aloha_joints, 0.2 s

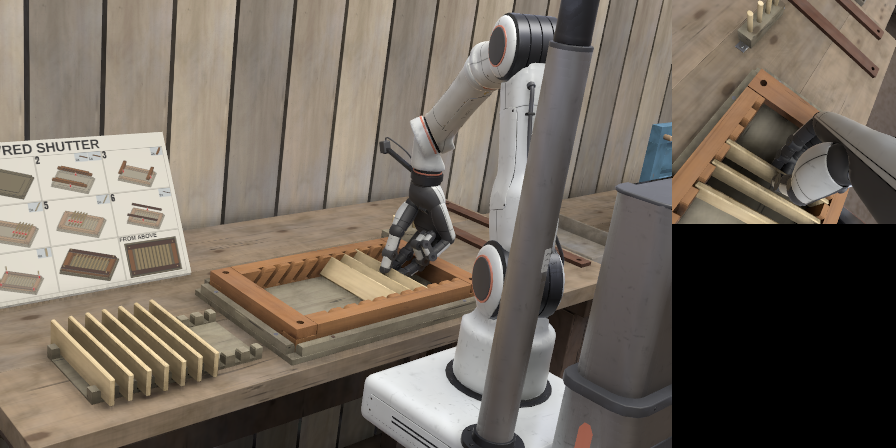R joints 27 12 117 -18 60 50, 488 -164 55, 2 59 -81, -4 -81 -59, 3, tips 21 53 177, 33 77 179, 9 79 178, -14 61 79, -31 60 72. Torso joints 465. Base. Camera -679 1062 725, 70 -63 -33, -64 -76 11
[0.469, 0.210, 2.037, -0.307, 1.048, 0.881, 0.03, 0.021, 0.053, 0.177, 0.033, 0.077, 0.179, 0.009, 0.079, 0.178, -0.014, 0.061, 0.079, -0.031, 0.060, 0.072, 0.465, 0.000, 0.000, 0.000]

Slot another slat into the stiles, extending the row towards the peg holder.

[0.470, 0.211, 2.039, -0.306, 1.045, 0.881, 0.00, 0.021, 0.054, 0.177, 0.033, 0.076, 0.179, 0.009, 0.078, 0.178, -0.014, 0.061, 0.079, -0.031, 0.060, 0.072, 0.465, 0.000, 0.000, 0.000]
